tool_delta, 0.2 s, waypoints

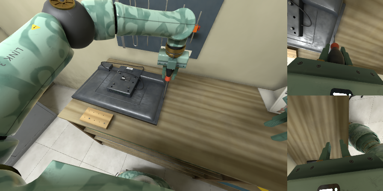R 370 295 100, -1 100 0, -20 -1 -98, 30. L 117 336 369, 3 100 2, 97 -2 -24, 35. Base. Head 11 53. Camera 1262, 0 80 60, 100 0 0

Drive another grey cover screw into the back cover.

R500500500500499500500 L499498500504502387465 B500500500
